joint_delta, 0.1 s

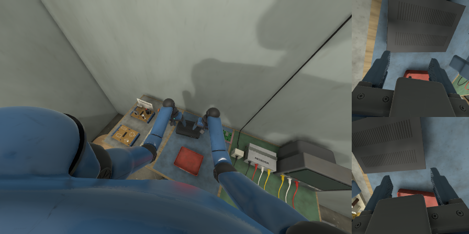R joints -18 23 77 12 -96 18, 547 -18 925, -1 21 -98, 2 -98 -21, 72. L joints -1 17 84 21 -100 6, 544 132 930, 1 -35 -94, 2 -94 35, 72. Torso joints 786. Base. Camera 98 22 1700, 54 17 -83, 30 -95 0

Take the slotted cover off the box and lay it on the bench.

R502513462500523490500 L508511464510519486500 B500500500
